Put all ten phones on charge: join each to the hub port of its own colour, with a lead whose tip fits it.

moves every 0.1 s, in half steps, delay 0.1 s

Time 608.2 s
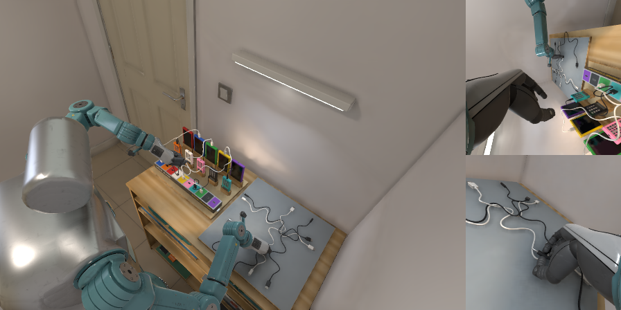C545 R554755365511597524591500458007t518531605i518562606m506543574e498712297 L466682425559562552434500575016t515475624i515432625m506456574e364661458

hold
Rt500504500i501496500
Rt500505500i501495500
hold
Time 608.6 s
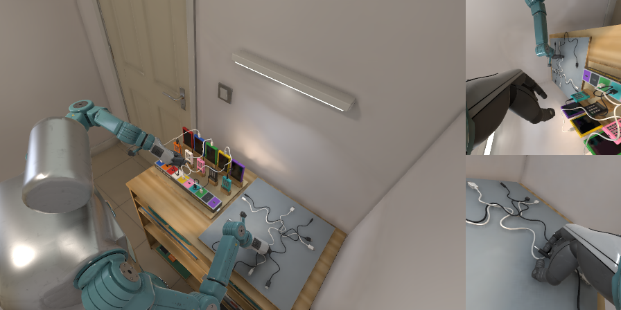C545 R554755365511596524591500458009t518529607i518564608m506543574e498712296 L466682425559562552434500575016t515475624i515432625m506456574e364661458

Rt500503500i500495500
Ri500495500
Rt500502500i500495500
Rt500502500i501495500
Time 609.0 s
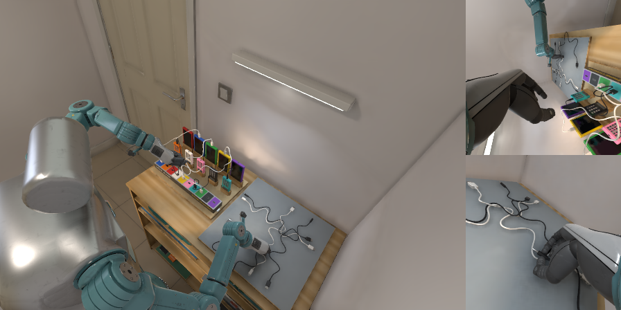C545 R554755365511596524591500458001t518534607i518558608m506543574e498712296 L466682425559562552434500575016t515475624i515432625m506456574e364661458

Rt500501499i500498499
Rt501511493i502489493m500500498
Rt502520487i504481486m500500497
R502498501t503523484i504478483m500500497
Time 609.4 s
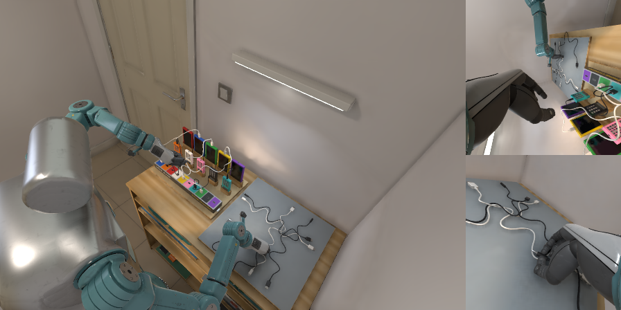C545 R554755365511596524591500458000t518536606i520554608m506543574e498712296 L466682425559562552434500575016t515475624i515432625m506456574e364661458

R500492500i503480484m500500497
R502484501i504480485m500500497
R503474504m500500497
R505464509m500500497
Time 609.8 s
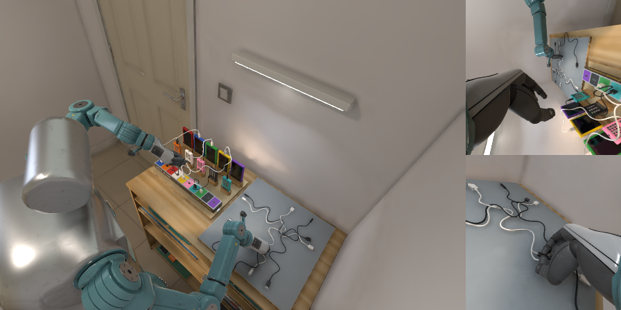C545 R554754365511597524591500458000t516537605i519553607m506544570e498711296 L466682425559562552434500575016t515475624i515432625m506456574e364661458

R506460511
R504466511t505522485i505479484m500500497
R501480507
Rm500500497
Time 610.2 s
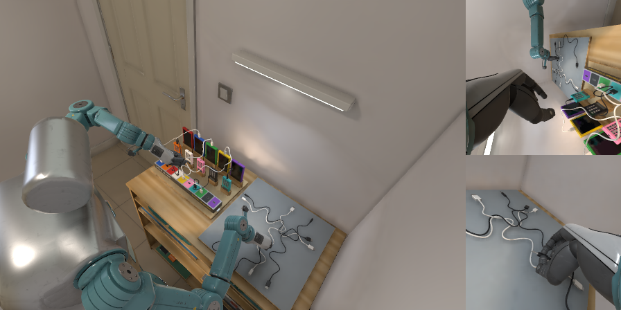C545 R555746367511596524591500458000t516538605i519553607m506544566e500710299 L466682425559562552434500575016t515475624i515432625m506456574e364661458

R500500500
hold
Rm500501499
Lt500499500i499501500
R500498500 Lt500495500i500505500
R498494499500498500500 L501502498
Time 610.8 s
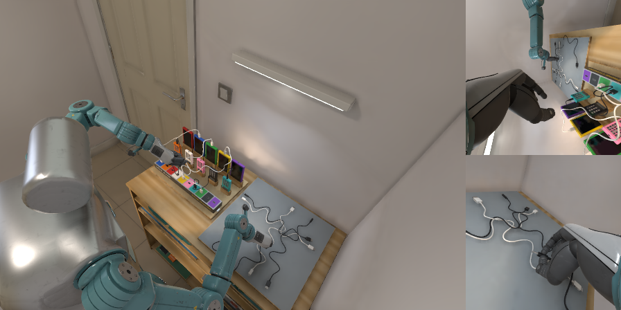C545 R555745368511596524591500458000t516538605i519553607m506545563e500709299 L466682425559562552434500575015t515474624i515432625m506457574e364661458

R496490500502494501500 L502502496503502499500t500496500i500505500
R496486500502492501500 L503504495t500497500i500505500
R494480499503490499500 L502506492501502498500t500497500i500505500
R491474500505488498500e510492478 L502508492502502496500t500497500i501505500
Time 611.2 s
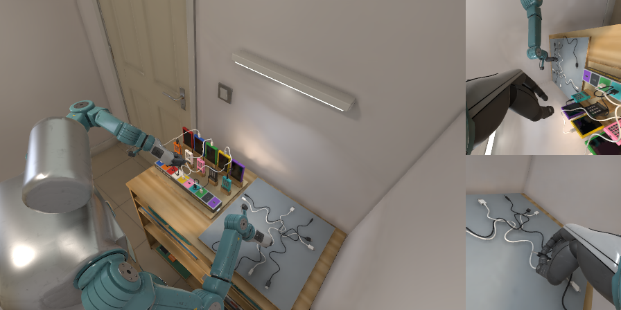C545 R555743368510596525593500462000t516538605i519553607m506545563e501709298 L467683424560561552435500576007t515469624i515439626m506457574e364661458

R488470501505486498500 L502508490t500496500i501505500
R488464501504482500500 L503508488502502496500t500496500
R488462503504478500500 L505510489502502496500t500496500
R485458504503476499500 L504514486503502495500t500498500i500503499
